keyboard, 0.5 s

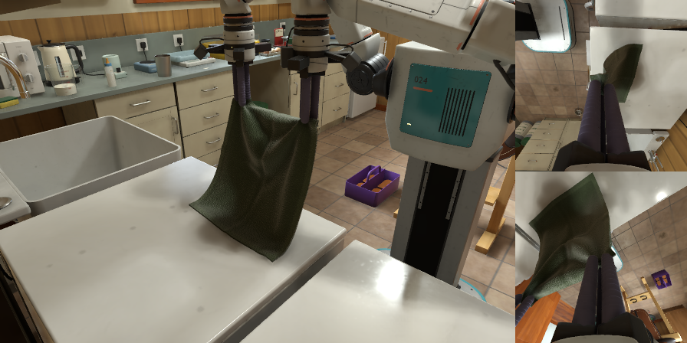R -42 232 820, 1 100 0, -88 1 48, 9. L 96 229 683, 0 100 0, -48 0 -88, 9. Camera 488, -1 46 89, 100 2 0

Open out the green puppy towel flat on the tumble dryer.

R> d7 r24 w9 x5 L> d9 r23 w8 x5
